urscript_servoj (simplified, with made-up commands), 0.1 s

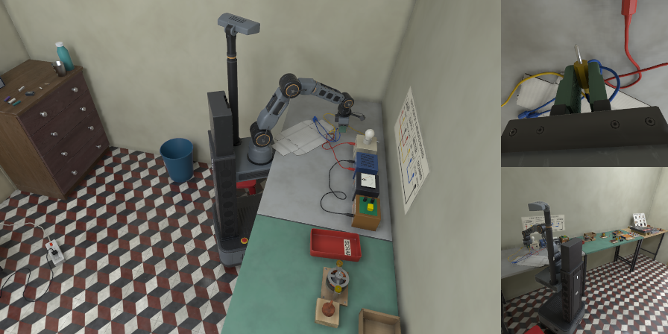R joints 3 20 97 -2 58 23, 535 -33 92, 10 -4 -99, -42 -91 -1, 13. Torso joints 442. Base. Camera -318 -1351 1195, 17 71 -69, 97 -22 1
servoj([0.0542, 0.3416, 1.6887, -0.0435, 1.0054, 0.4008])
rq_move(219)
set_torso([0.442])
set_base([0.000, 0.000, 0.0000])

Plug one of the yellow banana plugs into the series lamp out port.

servoj([0.1522, 0.2794, 1.7904, -0.0454, 0.9595, 0.3289])
rq_move(254)
